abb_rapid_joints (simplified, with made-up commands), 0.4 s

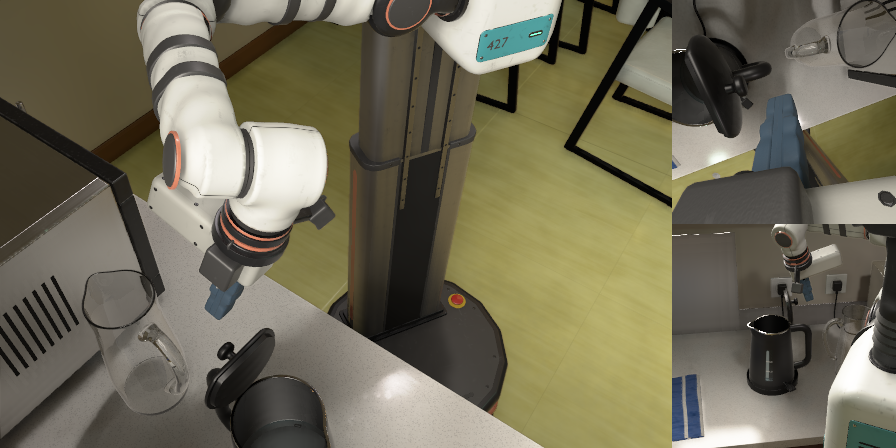R joints -4 106 84 -94 94 -129, 335 -491 1165, -14 -33 -93, -81 -50 30, 0. Torso joints 897. Camera 735 -532 1720, -61 26 -75, 39 92 0
MoveAbsJ [-4.4,106.1,84.2,-93.9,93.8,-129.2], v10, fine, tool0;
g_MoveTo 0.0;
Set_torso [897.1];

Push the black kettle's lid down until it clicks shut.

MoveAbsJ [-6.4,105.1,83.9,-95.4,92.5,-127.6], v40, fine, tool0;
g_MoveTo 0.4;
